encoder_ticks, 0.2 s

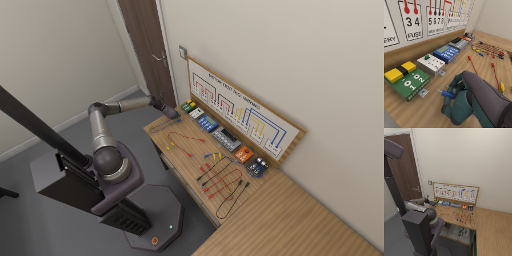R joints -78 93 -66 74 37 46 118, 576 286 854, 42 10 -90, 24 -97 1, 2, tips 18 34 106, 19 58 108, 7 45 64, -10 43 57, -22 42 51. Torso joints 778. Base. Camera 174 -523 1862, 33 50 -80, 78 -62 -7
1155,3101,1300,2890,2469,2576,3390,2,18,34,106,19,58,108,7,45,64,-10,43,57,-22,42,51,778,0,0,2048

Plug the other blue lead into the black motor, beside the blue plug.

1216,2967,1373,3017,2433,2431,3085,0,19,40,104,19,51,105,7,45,63,-10,43,56,-22,42,51,778,0,0,2048
